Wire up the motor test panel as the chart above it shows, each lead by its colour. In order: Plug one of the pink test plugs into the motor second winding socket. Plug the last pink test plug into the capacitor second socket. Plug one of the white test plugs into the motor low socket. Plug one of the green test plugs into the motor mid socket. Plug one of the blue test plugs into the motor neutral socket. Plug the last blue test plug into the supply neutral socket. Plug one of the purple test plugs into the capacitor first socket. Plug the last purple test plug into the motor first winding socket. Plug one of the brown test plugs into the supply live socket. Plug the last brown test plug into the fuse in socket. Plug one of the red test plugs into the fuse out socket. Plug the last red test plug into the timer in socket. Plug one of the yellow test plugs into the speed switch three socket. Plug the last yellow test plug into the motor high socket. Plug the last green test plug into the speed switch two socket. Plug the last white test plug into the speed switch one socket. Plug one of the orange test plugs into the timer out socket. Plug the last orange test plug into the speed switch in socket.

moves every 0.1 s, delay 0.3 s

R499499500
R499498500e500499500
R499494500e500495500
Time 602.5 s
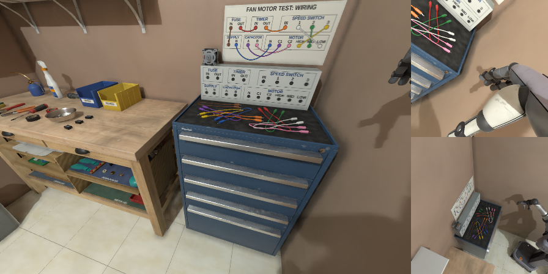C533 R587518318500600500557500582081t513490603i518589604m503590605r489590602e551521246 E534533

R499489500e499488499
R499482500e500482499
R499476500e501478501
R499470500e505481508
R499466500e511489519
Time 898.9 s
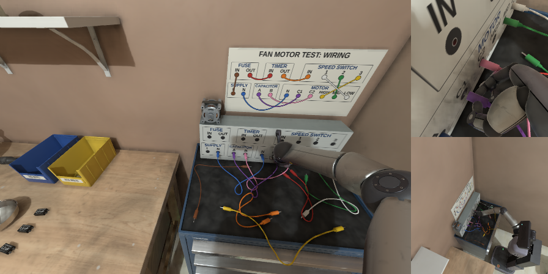C538 R581631378479574564594533493001t511530589i515548592m505538552r492536547e576557287 E506538

hold
R498499509
R498499509
hold
hold
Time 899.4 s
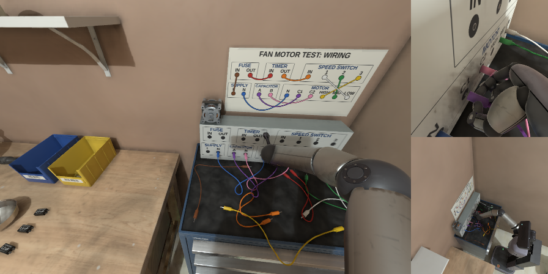C538 R581631378497578562599510493001t510530589i515549592m505538552r492536547e569556291 E506538

R497499509501500508500
R497498508502500515500
R497497508502499521500
R498497508503499523500
R498497509503499523500
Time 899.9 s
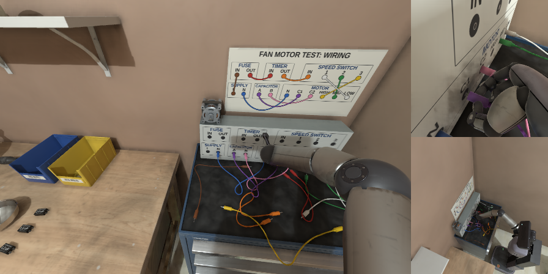C538 R581631378494578562599514492001t510530589i515549592m505538552r492536547e571556290 E506538

R498497509503499521500
R497497509502499509500
R496498509500499495500
R496498509499499483500
R495499509499499478500
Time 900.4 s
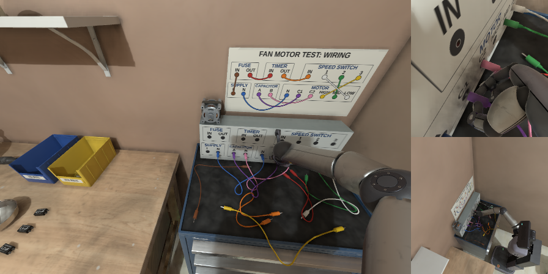C538 R581631378471571565590543493001t510530589i515549592m505538552r492536547e580559285 E506538

R495500509499499476500
R496500509499499477500
R496500509499499484500
R496500508499499491500
R497500508
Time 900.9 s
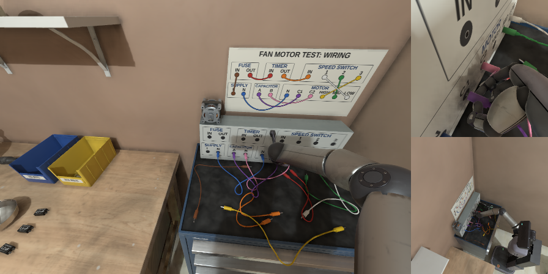C538 R581631378489577563598521492001t511530589i515549592m505538552r492536547e571557290 E506538

hold
hold
R499499507501499507500
R500499507502499515500
R501498507502499521500
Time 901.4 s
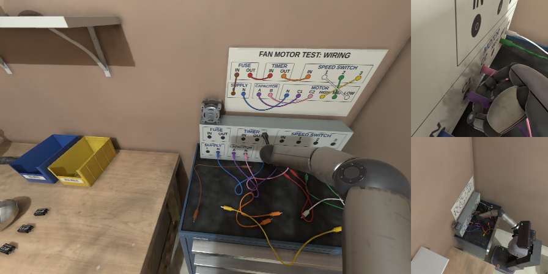C538 R581631378497578562599510492001t511530589i515549592m505538552r492536547e569557291 E506538

R501498507502499523500
R500499507503499523500
R500499506503499521500
R499499506502499509500
R499499506500499494500
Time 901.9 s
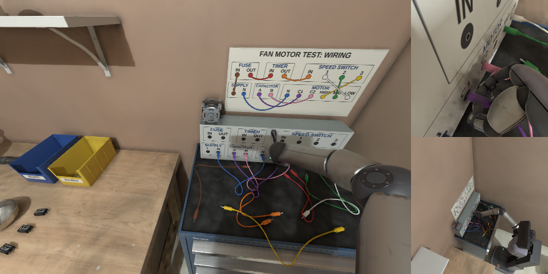C538 R581631378477573564593535493001t510530589i515549592m505538552r492536547e577558286 E506538

R498499506499500483500
R498499506498500478500
R498500505498500477500
R498500505498499478500
R498501505499499484500
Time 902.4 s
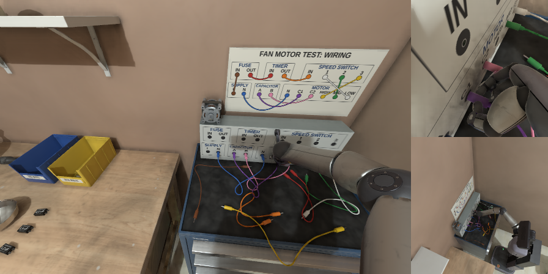C538 R581631379481574564595530493001t511530589i515549592m505538552r492536547e576557287 E506538

hold
R499501505500500496500
hold
hold
hold
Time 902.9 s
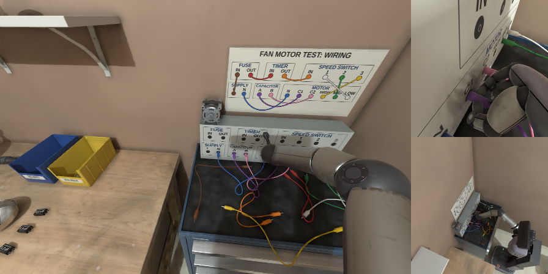C538 R582631379496578563599511493001t511530589i515549592m505538552r492536547e570557290 E506538

R499500501t506515493i504484490m500500501
R499500497t505508497i502492495m500499504r500499504
R498499496t504498501i500502499m500501506e500492497
R498497495t502495501i499506500m500499508r500497506
R498492495t502495501i499506500m500499506r500499507
R498487492500499500500t501496501i499505500m500500502r500500507
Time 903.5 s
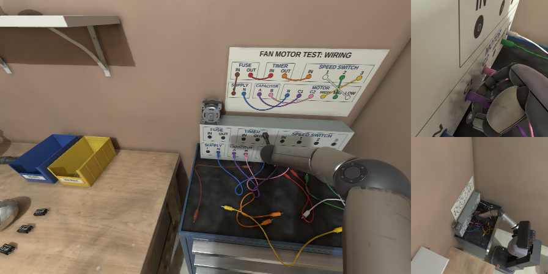C538 R581631378497578563599510493001t512529589i515549592m505537554r492535548e569556290 E506538

R496483487500492500500i500501500m500500502
R493482483499484499500t500499500r500500501
R487484480499478499500t500501500r500500498
R482487480500476499500t500501500
R477490482500475499500
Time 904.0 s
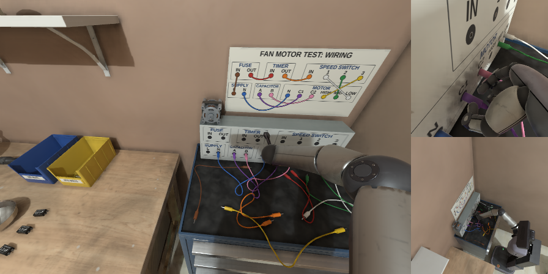C538 R581629375495578562599510495009t515524591i515555592m505537561r492534557e570552287 E506538

R474492485500475499500
R472493486500475499500
R470494487500475499500
R469495488501475499500
R468497488501475499500
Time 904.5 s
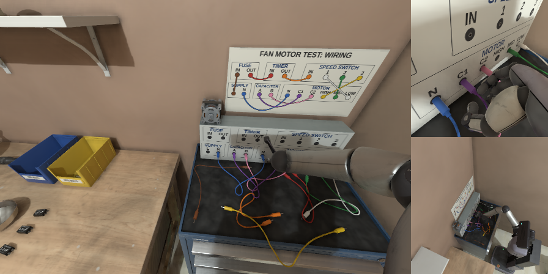C538 R573623368477578557596508528008t515525591i515555592m505536562r492534555e577544278 E506538

R468497489501475499500
R468497488501475499500
R468497488501475499500
R468497488501476499500
R468497487500476499500
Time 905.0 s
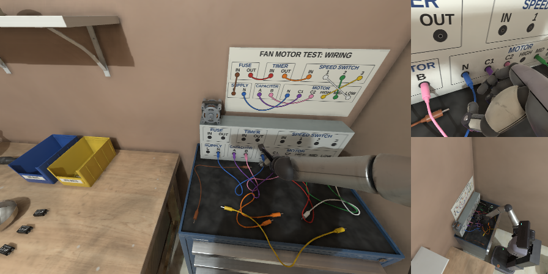C538 R559622362457579545577506563008t515525591i515555592m505536562r492534555e582542272 E506538

R469497487500475499500
R470498486500475499500
R471498486500475499500
R472498485500475499500
R472498485500475499500
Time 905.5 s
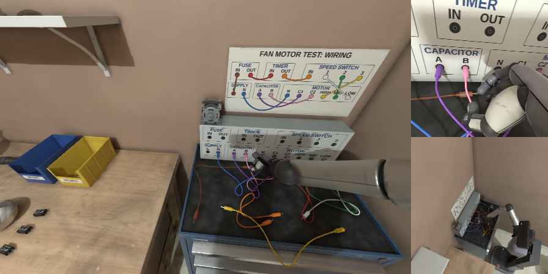C538 R547621357447579530554504584008t515525591i515555592m505536562r492534555e583541270 E506538

R472499484500475499500
R472499485500475499500
R473500485500475499500
R473501486500475499500
R474502487500475500500
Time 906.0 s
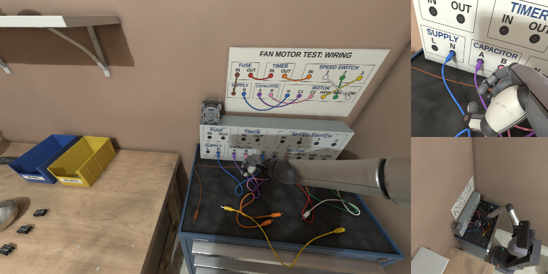C538 R534621350441580507517504598008t515525591i515555592m505536562r492534555e582541271 E506538

R474502489500476500500
R474503490500476500500
R473504490501475499500
R473504491501475499500
R473504491501475499500
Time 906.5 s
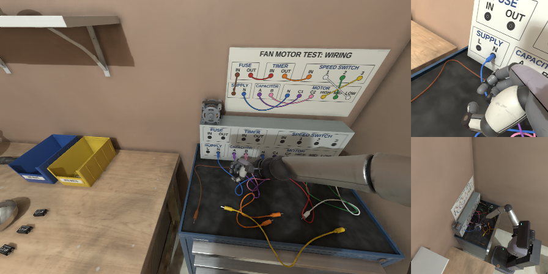C538 R523621344442581486481503598008t515525591i515555592m505536562r492534555e580542275 E506538

R474505491501475500500
R474505492501475500500e480510519
R474506493501476500500
R473506493501476500500
R473507492500476500500
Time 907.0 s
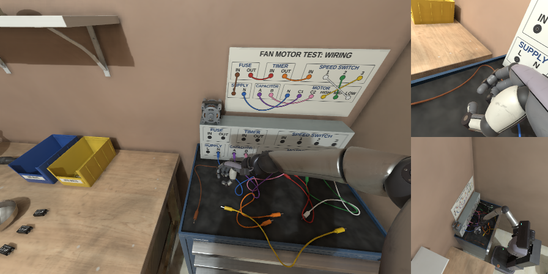C538 R514623340451581469451503587008t515525591i515555592m505536562r492534555e575545280 E506538

R474507492501475500500
R476507491501475501500
R477508490501475501500
R478509489501476500500
R478510488501476500500
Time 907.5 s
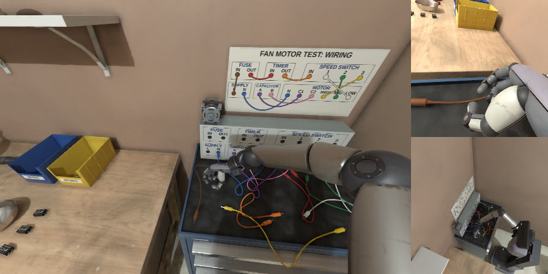C538 R503626337466582454421502561008t515525591i515555592m505536562r492534555e564552290 E506538

R481512486501476500500
R485513485500478501500
R491509488500484501500
hold
R498501497
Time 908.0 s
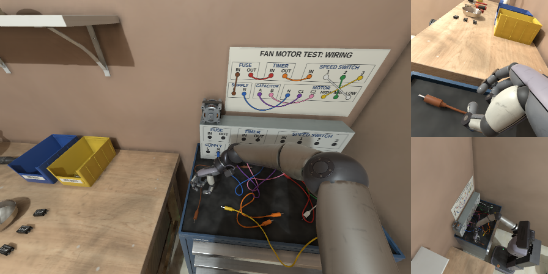C538 R495631332483582446405500530008t515525591i515555592m505536562r492534555e554559295 E506538

hold
hold
hold
R499502493500501499500
R498505486500502499500
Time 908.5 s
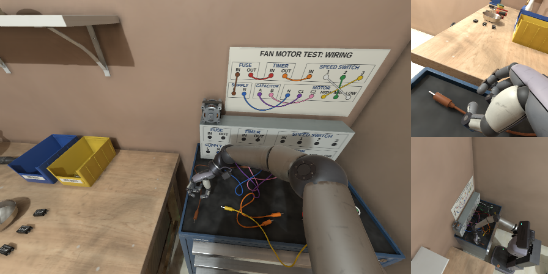C538 R493633330489582444402500520008t515525591i515555592m505536562r492534555e553561296 E506538

R498507480
R498508479500502500500
R498509479500502500500
R498509480500503500500
R498511484
R499512489
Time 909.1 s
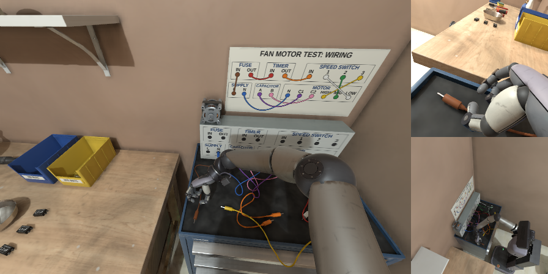C538 R493635324488582444402500522008t515525591i515555592m505536562r492534555e556559295 E506538

R499512493
R499511495
R498509497
R499507497
hold
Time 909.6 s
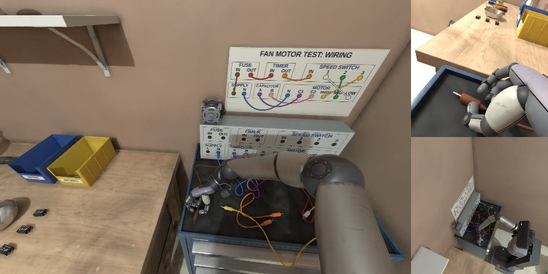C538 R492640319487582445403500524008t515525591i515555592m505536562r492534555e558560295 E506538

hold
R499500499
hold
hold
Rt500504500i501495500
